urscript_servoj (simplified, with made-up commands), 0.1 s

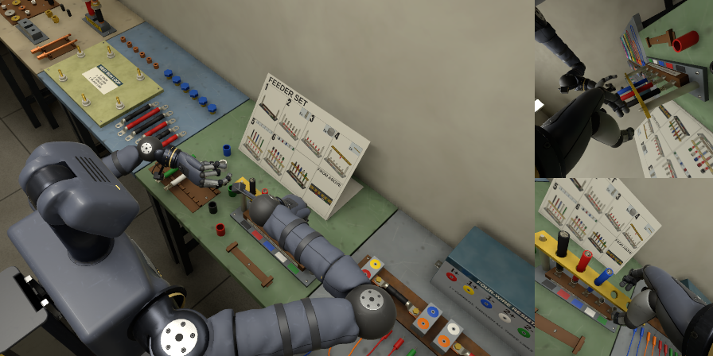R joints 93 38 -100 125 50 -79 88, 481 -80 1002, 0 0 -100, 100 9 0, 50, tips 15 14 124, 24 79 125, 7 79 125, -10 40 66, -21 39 59. L joints -6 42 -3 123 100 -47 -134, 473 166 998, 88 -39 -25, 40 91 -2, 29, tips 15 -25 124, 23 -69 125, 6 -68 125, -10 -40 66, -21 -40 59. Torso joints 729. Base. Camera 11 -491 2027, 42 43 -80, 72 -69 0
right: servoj([1.6244, 0.6546, -1.7422, 2.1778, 0.8752, -1.3780, 1.5414])
right: rq_move(122)
right: set_thumb([0.015, 0.014, 0.124])
right: set_index([0.024, 0.079, 0.125])
right: set_middle([0.007, 0.079, 0.125])
right: set_ring([-0.010, 0.040, 0.066])
right: set_little([-0.021, 0.039, 0.059])
left: servoj([-0.0969, 0.7376, -0.0447, 2.1383, 1.7433, -0.8135, -2.3440])
left: rq_move(179)
left: set_thumb([0.015, -0.025, 0.124])
left: set_index([0.023, -0.069, 0.125])
left: set_middle([0.006, -0.068, 0.125])
left: set_ring([-0.010, -0.040, 0.066])
left: set_little([-0.021, -0.040, 0.059])
set_torso([0.729])
set_base([0.000, 0.000, 0.0000])

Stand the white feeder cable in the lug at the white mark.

right: rq_move(123)
right: set_index([0.024, 0.080, 0.125])
left: servoj([-0.0393, 0.8943, -0.0506, 2.1141, 1.6719, -0.8544, -2.0082])
left: set_middle([0.007, -0.068, 0.125])
left: set_little([-0.021, -0.040, 0.060])
set_base([0.000, 0.000, -0.0003])
